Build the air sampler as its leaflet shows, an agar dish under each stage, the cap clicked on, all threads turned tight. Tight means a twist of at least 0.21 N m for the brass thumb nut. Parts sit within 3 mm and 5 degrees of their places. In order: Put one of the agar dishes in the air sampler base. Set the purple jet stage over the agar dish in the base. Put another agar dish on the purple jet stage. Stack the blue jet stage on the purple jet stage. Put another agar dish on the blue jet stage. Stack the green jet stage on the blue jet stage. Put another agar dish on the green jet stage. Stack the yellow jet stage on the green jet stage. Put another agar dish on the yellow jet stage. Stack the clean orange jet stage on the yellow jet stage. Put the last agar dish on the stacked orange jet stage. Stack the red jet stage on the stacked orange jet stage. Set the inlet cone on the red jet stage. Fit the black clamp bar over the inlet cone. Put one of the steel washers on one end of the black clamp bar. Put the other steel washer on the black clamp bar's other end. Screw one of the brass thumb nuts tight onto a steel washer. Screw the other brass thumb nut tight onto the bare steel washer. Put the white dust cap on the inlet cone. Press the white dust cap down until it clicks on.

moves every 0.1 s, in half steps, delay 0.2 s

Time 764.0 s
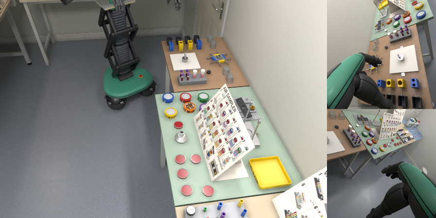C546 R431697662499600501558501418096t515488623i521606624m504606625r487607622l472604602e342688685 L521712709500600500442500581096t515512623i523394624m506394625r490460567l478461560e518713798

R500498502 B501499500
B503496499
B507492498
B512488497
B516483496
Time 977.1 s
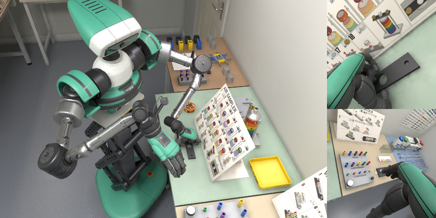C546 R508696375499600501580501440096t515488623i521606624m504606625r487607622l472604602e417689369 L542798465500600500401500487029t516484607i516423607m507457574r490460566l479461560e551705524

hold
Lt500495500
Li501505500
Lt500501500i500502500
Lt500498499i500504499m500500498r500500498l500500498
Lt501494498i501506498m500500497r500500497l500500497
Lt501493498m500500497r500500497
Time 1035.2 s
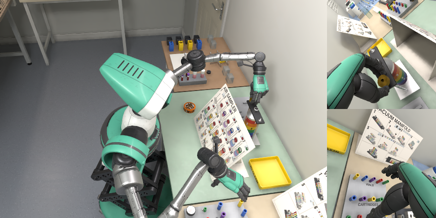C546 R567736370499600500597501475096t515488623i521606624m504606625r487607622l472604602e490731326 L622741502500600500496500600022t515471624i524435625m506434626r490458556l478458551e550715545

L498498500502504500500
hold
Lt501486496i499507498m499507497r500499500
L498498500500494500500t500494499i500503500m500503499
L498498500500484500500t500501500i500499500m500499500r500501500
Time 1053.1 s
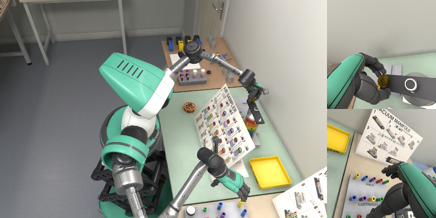C546 R567736370499600500597501475096t515488623i521606624m504606625r487607622l472604602e491731326 L622742501501600499431500428034t515478625i524429625m507428626r490460565l479461558e544701547

L498500498502456502500
hold
L498500500500498500500
hold
hold
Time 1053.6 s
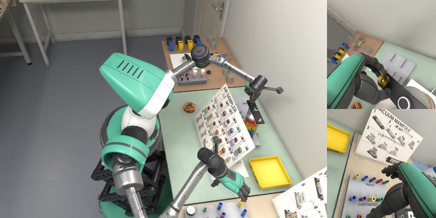C546 R567737370499600500597501475096t515488623i521606624m504606625r487607622l472604602e491731326 L622742501500600500470500404034t515478625i523429625m507428626r490460566l478461559e552698534

L500500500t500497500i500503500m500503500
Lt500494500i500505500m500506500
Li500505500
Lt500495500i500505500m500506500
Lt500499500i500501500m500501500
Lt500493498i500503499m500504498r500500499
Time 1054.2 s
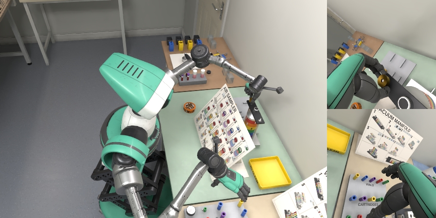C546 R567736370499600500597501475096t515488623i521606624m504606625r487607622l472604602e491731326 L622742501500600500471500404026t515473625i523432626m507433626r490460566l478461559e552698534

Lt501486496i499506498m499506497r500500497l501499498
Lt501482494i499509497m499509496l501499497
L500498500500504500500r500500497
L498498500500530500500t502483495i499509498m500509497r500500497l501500498
L498498500498562500500r500500497l500500498e469502551
L498500500498590502500r500500497l500500498
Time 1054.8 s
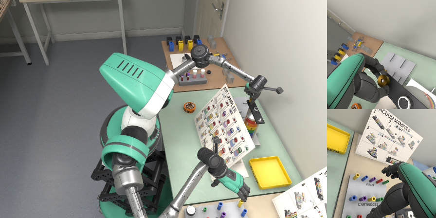C546 R567736370499600500597501475096t515488623i521606624m504606625r487607622l472604602e491731326 L622742501500600500467500406022t515471624i524434625m506434625r490460562l479460556e551698534

L496500501498606502500
L498500500498612500500t500484495r500499497l500499498e445540583
L498500500498614500500
L496500499498614500500
L498500498498614500500r500499499l500499498e467538539
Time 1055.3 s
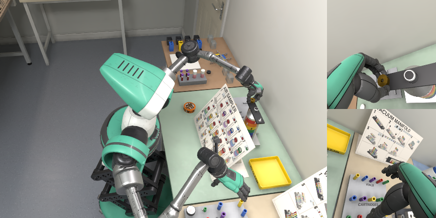C546 R567736370499600500597501475096t515488623i521606624m504606625r487607622l472604602e491731326 L622742501499600500406500467022t516471624i524434626m506434625r490459558l478460553e540703552

L498500500498610500500
L498500500498606500500
L498500500498604502500r499499499
L500498500498606502500
L500498500498610502500e552492452
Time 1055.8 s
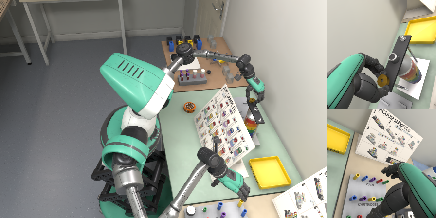C546 R567736370499600500597501475096t515488623i521606624m504606625r487607622l472604602e491731326 L622742502500600501417500556022t515471624i524434626m506434625r490458557l478459551e534712560

L500498500498614500500
L500498500498604500500
L500498500500588500500e561490417
L500496498500556500500
L500496500500524500500
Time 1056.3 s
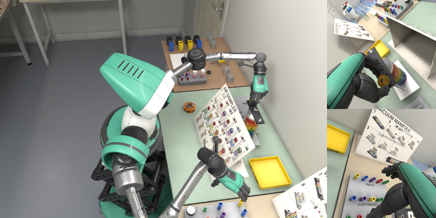C546 R567736370499600500597501475096t515488623i521606624m504606625r487607622l472604602e491731326 L622742502500600500509500600022t515471624i524435625m506434625r490458556l478458551e549712546

L498498500
hold
Lt500485496m500507498
L498496500502494500500t500493498i499503499m500503499
L498496500502486500500t500501500i500499500m500499500
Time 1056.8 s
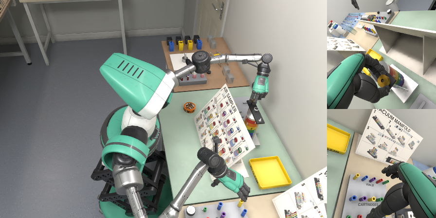C546 R567736370499600500597501475096t515488623i521606624m504606625r487607622l472604602e491731326 L622742502500600500527501596022t516472624i524435625m506435625r490458556l478458551e554711538

L498498500500462500500i500499500
L498498500500434498500t500501500i500498500m500499500
L496500503502410498500t501501500i500498500m500498500e438502578
L496500501500398500500t501503500i500496500m500496500
L496500499500394498500m500496499r500500503l500501504
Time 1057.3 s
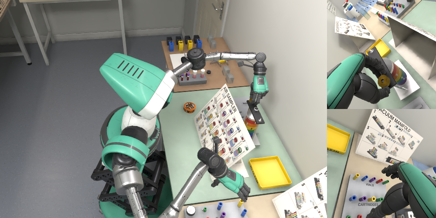C546 R567737370499600500597501475096t515488623i521606624m504606625r487607622l472604602e491731326 L622742502500600500499500600027t515474624i524433626m506433626r490458556l478458551e548711547

L498500498500394498500t500503500r500501504l500501503
L500500498500394498500m500499500r500502507l501502506e465494525
L500500498500396498500l501501503
L499498496500394500500r500499503l500500503
L500500498502392500500r500500502l500500502
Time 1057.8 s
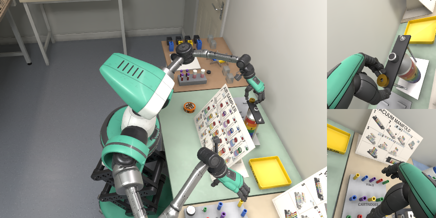C546 R567736370499600500597501475096t515488623i521606624m504606625r487607622l472604602e491731326 L622742502500600500412500548034t516478624i524429626m506428625r490459562l478460556e534712560

L502498498502390500500r500500502e533458459
L502500500502390500500
L502500500502388500500l501500501e550450426
L502500500502388502500
L500498500504398501500
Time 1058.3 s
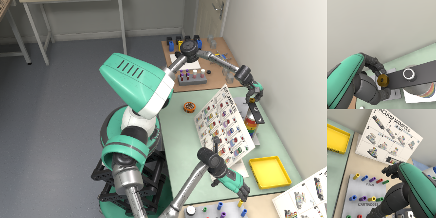C546 R567736370499600500597501475096t515488623i521606624m504606625r487607622l472604602e491731326 L622742501500600499412500452034t515478624i524429626m506428625r490459565l478461559e539704553

L500500500504412501500e542480423
L500500500502438502500
L498498500500470500500
L498500500
hold
